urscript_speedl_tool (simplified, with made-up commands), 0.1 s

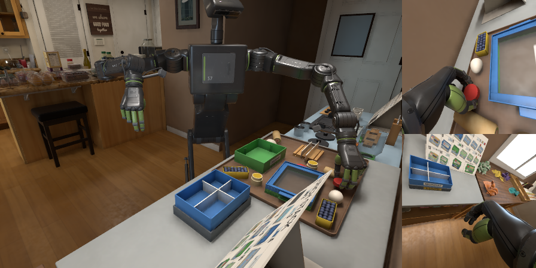R -218 293 741, -1 100 7, 12 7 -99, 17, tips 15 31 125, 24 63 125, 6 63 125, -10 41 66, -21 39 60. L 509 474 660, 0 100 0, 8 0 100, 37, tips 15 -19 124, 24 -72 125, 5 -71 125, -10 -40 61, -21 -40 55. Base. Camera 512, 0 40 92, 100 0 0

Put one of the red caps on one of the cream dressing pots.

right: speedl(in_tool([0.000, 0.000, 0.000, 0.00, 0.00, 0.00]), a=5)
right: rq_move(210)
right: set_thumb([0.000, 0.000, 0.000])
right: set_index([0.000, 0.000, 0.000])
right: set_middle([0.000, 0.000, 0.000])
right: set_ring([0.000, 0.000, 0.000])
right: set_little([0.000, 0.000, 0.000])
left: speedl(in_tool([0.021, 0.063, -0.103, -0.04, 0.01, -0.82]), a=5)
left: rq_move(195)
left: set_thumb([0.000, 0.000, 0.000])
left: set_index([0.000, 0.000, 0.000])
left: set_middle([0.000, 0.000, 0.000])
left: set_ring([0.000, 0.000, 0.000])
left: set_little([-0.002, -0.002, -0.013])
set_base([0.000, 0.000, 0.00])
